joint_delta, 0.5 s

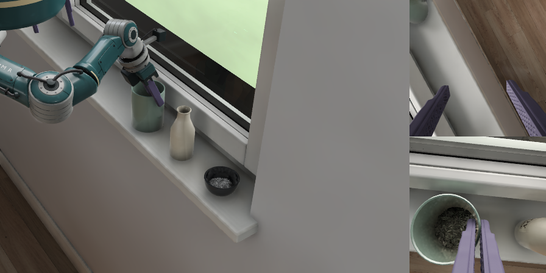R joints 56 58 -46 95 -118 82 26, 452 -310 97, 44 2 -90, 1 -100 -1, 6. L joints 90 17 -66 96 91 -100 144, 338 3 193, 8 -23 -97, -90 39 -17, 80. Torso joints 743. Camera -210 -1263 843, 53 61 -59, 79 -61 7

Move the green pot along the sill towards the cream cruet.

R495502500504498495505530
